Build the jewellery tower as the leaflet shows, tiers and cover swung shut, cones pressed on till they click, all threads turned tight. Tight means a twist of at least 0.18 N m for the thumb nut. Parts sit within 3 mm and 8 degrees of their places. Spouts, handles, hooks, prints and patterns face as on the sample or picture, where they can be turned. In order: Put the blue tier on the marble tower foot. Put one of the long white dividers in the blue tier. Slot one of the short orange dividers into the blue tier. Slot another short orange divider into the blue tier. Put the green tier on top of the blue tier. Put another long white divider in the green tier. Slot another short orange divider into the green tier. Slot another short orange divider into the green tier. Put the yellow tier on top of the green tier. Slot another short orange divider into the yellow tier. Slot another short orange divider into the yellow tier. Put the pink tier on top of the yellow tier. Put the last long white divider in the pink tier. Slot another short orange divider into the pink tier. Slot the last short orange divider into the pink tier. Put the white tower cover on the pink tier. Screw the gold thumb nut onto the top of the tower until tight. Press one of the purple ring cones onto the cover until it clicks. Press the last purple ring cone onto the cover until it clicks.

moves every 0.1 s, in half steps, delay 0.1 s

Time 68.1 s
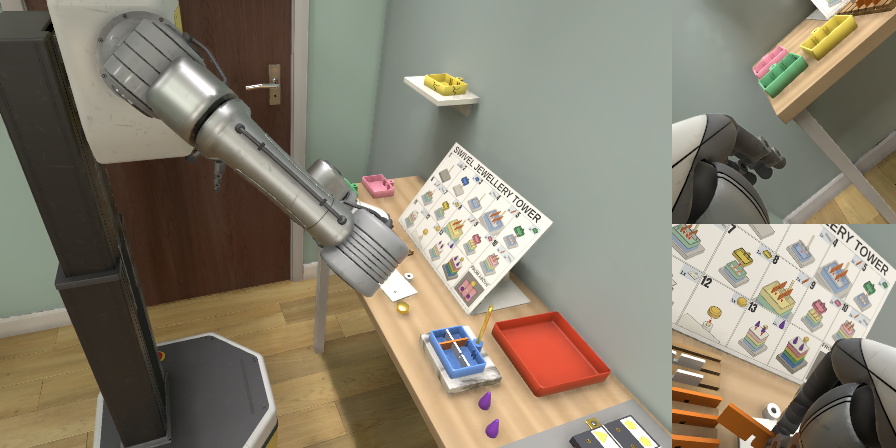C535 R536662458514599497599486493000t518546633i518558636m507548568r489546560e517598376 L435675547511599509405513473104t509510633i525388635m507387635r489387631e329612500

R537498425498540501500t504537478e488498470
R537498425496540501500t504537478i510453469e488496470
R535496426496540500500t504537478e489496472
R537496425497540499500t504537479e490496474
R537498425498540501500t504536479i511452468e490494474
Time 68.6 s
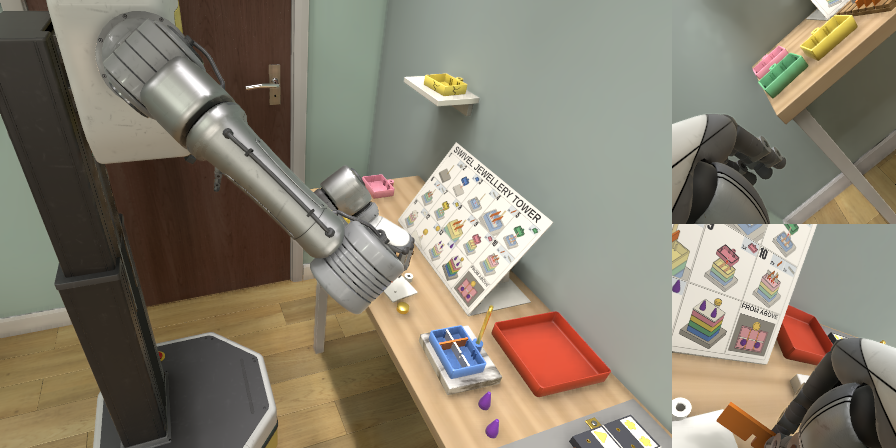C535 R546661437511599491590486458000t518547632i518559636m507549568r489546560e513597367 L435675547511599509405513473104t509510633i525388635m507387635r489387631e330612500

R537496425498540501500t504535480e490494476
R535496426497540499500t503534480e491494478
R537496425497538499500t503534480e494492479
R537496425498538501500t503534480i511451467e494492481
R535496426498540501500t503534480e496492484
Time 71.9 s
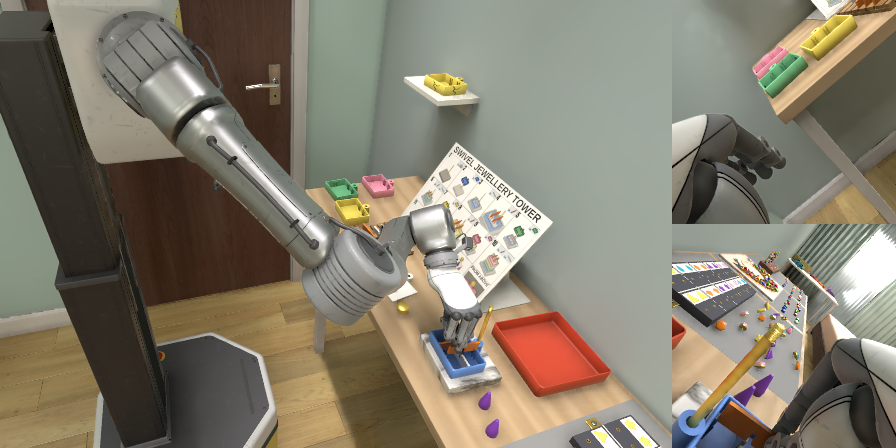C535 R569663390501596473530474408000t518547633i518560636m507549568r489546560e511594359 L436675547511599509405513473104t509510633i525388635m507387635r489387631e329612500

R500504500t500533482i511450465
R500506500t500533482
R498510501t500533482
R496516501499500496500t500533482
R494518500501500491500t500532482i511449464
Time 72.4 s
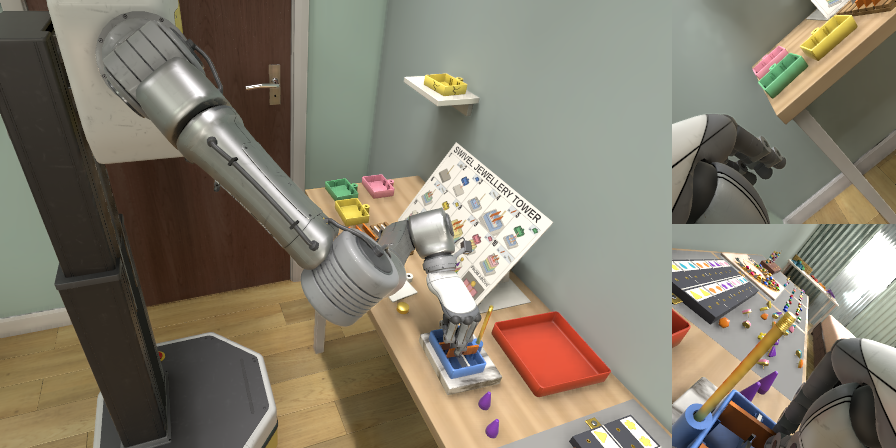C535 R569665389501596473530474408000t518547633i518560636m507549568r489546560e510595360 L436675547511599509405513473104t509510633i525388635m507387635r489387631e329612500

R494518500503500490500t500532482
R494516500503500490500t500532482e495506498
R496512500t500532482
R497504499501500497500t500532483
Rt499532483
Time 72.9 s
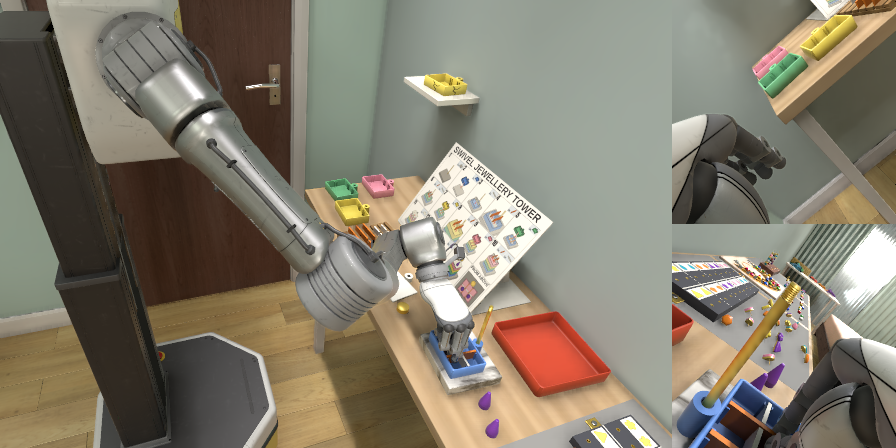C535 R568670389508596474528473408000t518547633i518560636m507549568r489546560e509597360 L436675547511599509405513473104t509510633i525388635m507387635r489387631e329612500

Rt499532483
Rt499532483
Rt499517493i505471487
Rt500501500i500500501
Rt500500499i500501500
Rt500500499i500501500
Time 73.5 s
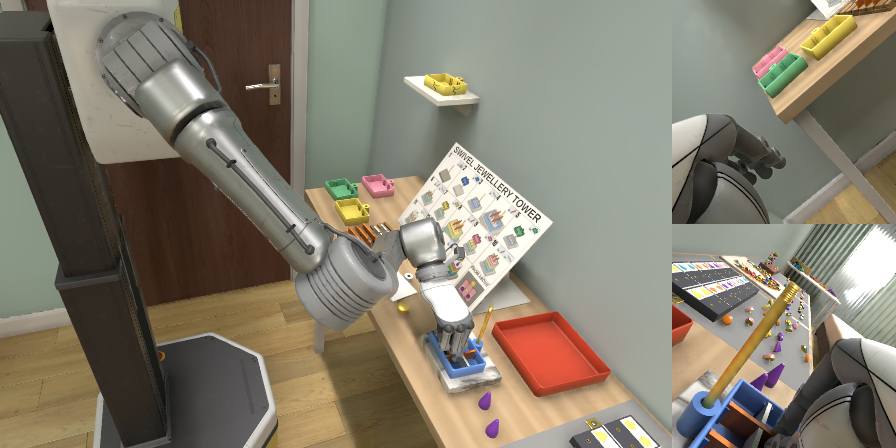C535 R568670389508596474528473408000t518546633i518560637m507549568r489546560e508597360 L435675547511599509405513473104t509510633i525388635m507387635r489387631e329612500

Rt500500499i500500499
R498498501t500499500i500500499
Rt499495500i499504499m500500501r500500501
Rt498492501i499505499m500500502r500498505
Rt498491501i499504499m500499507r500499506
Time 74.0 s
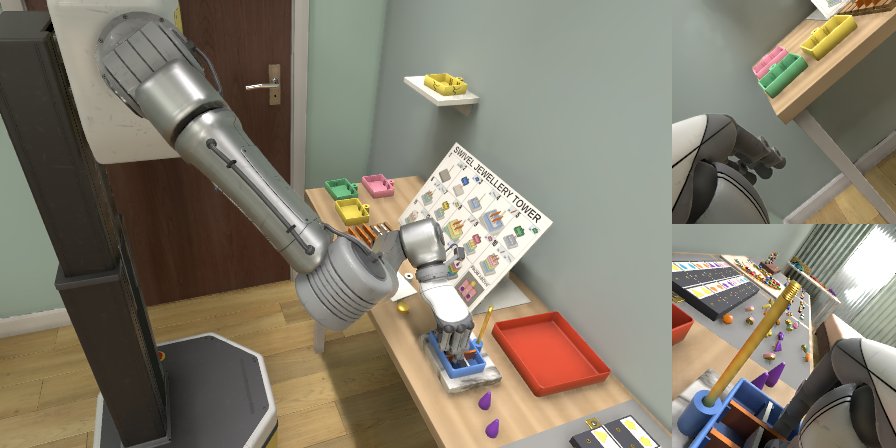C535 R568670389508596475528473408000t518544633i517563636m507549568r489546560e508597360 L436675547511599509405513473104t509510633i525388635m507387635r489387631e329612500

Rt499496502i500501500m500499505r500499506
R498486501t499497501i500499500m500499508r500499506
R498466501t499498501i500498500
R493450516500496500500t500499500m499500505r500499503
R483446539502490499500t500501500e511480496
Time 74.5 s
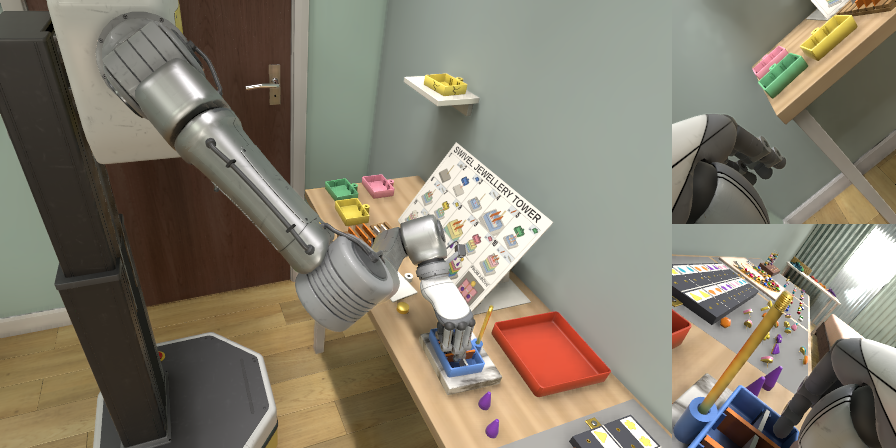C535 R568667389508596475528474408004t516536634i517566635m507547577r489544570e509596359 L436675547511599509405513473104t509510633i525388635m507387635r489387631e329612500

R474460564503480501500t500501500m500500502r500500501e518482508
R468482588503474503500m500500501e520494524
R465498600503470503500e518506536
R463502603505468502500e516510541
R463502603505468502500e515512543
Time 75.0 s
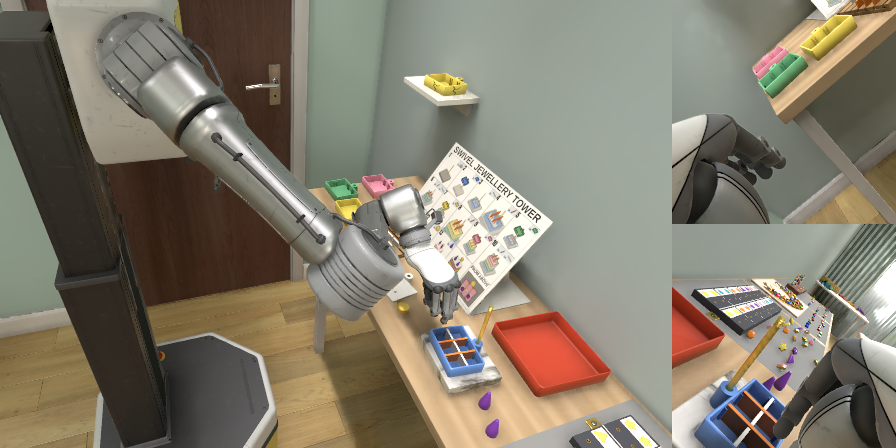C535 R562659408511597479545476414003t516537634i517565635m507547580r489544571e513594363 L435675547511599509405513473104t509510633i525388635m507387635r489387631e329612500

R463502601504468505500e513516549
R463502601504468505500e511516549
R463504603506468504500e513514553
R463502603505468502500e513512555
R463502601504468505500e512512558
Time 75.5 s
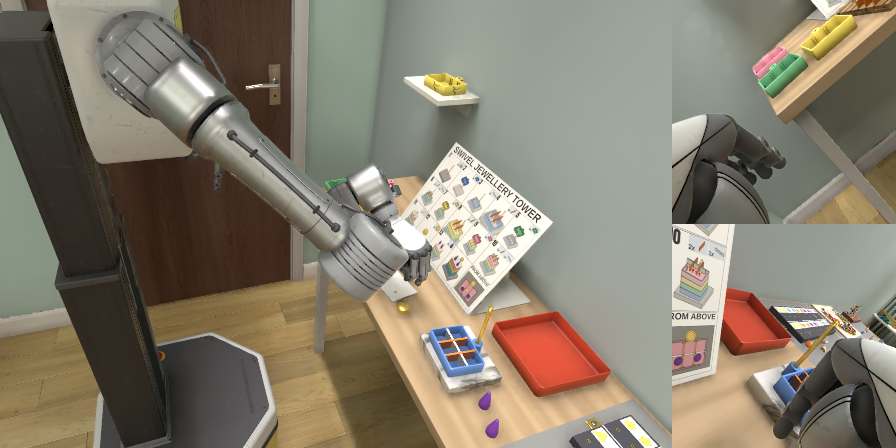C535 R553660436513598486569481431003t516537634i517565635m507547580r489544571e516598376 L435675547511599509405513473104t509510633i525388635m507387635r489387631e330612500

R463502601504468505500e511510560
R463504601504468505500e510508563
R465502602504468505500e509504565
R465502602504468505500e507502566
R465502600504468505500e507500566
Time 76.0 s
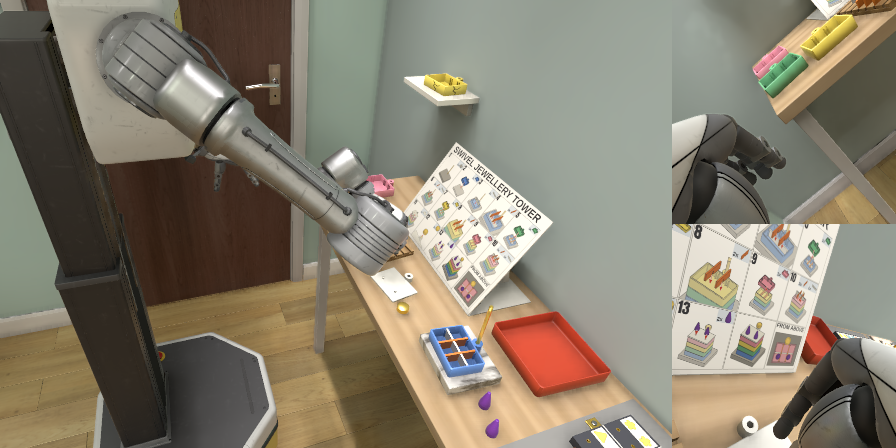C535 R544662463512599493588486454003t516537634i517565635m507547580r489544571e519600393 L435675547511599509405513473104t509510633i525388635m507387635r489387631e329612500

R463502601504468505500e505500567
R465502600502468506500e501498568
R465502600502468506500e500494571
R465502600502468506500e498494570
R465502600502468506500e496492571
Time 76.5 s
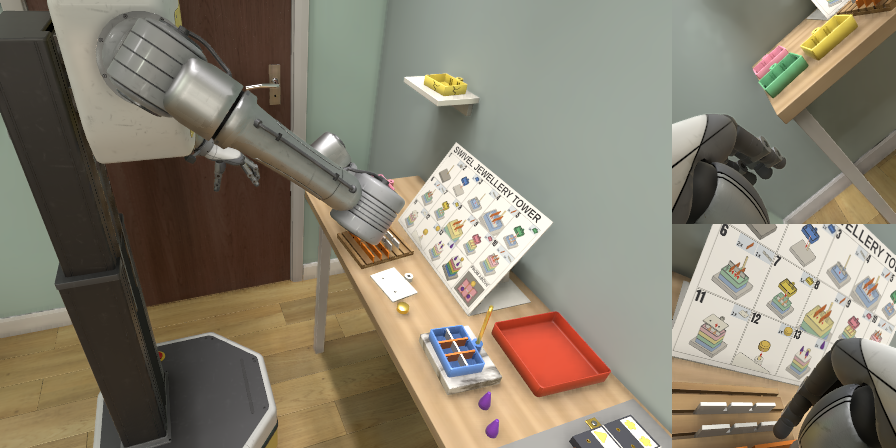C535 R535663491509600497598491481003t516537634i517565635m507547580r489544571e520600412 L435675547511599509405513473104t509510633i525388635m507387635r489387631e329612500

R465502602502468506500e494490571
R465502602502468506500e492488572
R465500600502468506500e488488572
R466500599501468504500e485486571
R466502599500468504500e481484572
